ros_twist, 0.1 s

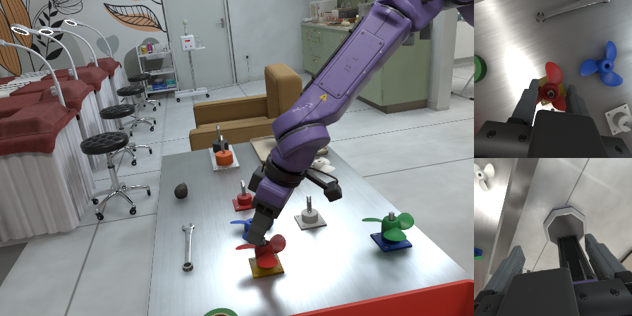R 417 78 1188, 0 0 -100, 0 -100 0, 94. L 413 724 943, 39 16 -91, 39 -92 0, 43. Camera -35 1147 1337, 70 -61 -37, -69 -72 -12

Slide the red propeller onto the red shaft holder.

right_twist: {linear: {x: 0.000, y: 0.000, z: 0.000}, angular: {x: 0.00, y: 0.00, z: 0.00}}
right_gripper: {position: 0.094}
left_twist: {linear: {x: -0.001, y: 0.014, z: -0.030}, angular: {x: 0.00, y: 0.00, z: 0.00}}
left_gripper: {position: 0.043}
